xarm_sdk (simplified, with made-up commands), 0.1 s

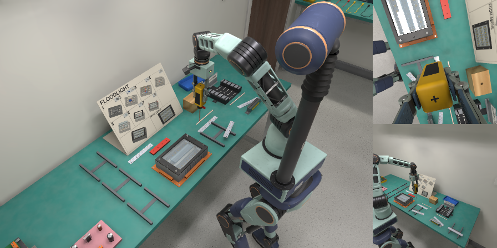R 444 74 252, 1 0 -100, 98 18 1, 41. Base. Camera -361 816 1112, 56 -46 -69, -64 -77 -1
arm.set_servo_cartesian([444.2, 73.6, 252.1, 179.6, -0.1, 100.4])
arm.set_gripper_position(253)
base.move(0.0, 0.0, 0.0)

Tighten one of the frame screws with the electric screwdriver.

arm.set_servo_cartesian([401.1, 103.0, 249.1, 180.1, -0.3, 100.4])
arm.set_gripper_position(194)
base.move(0.1, -0.2, 0.0)
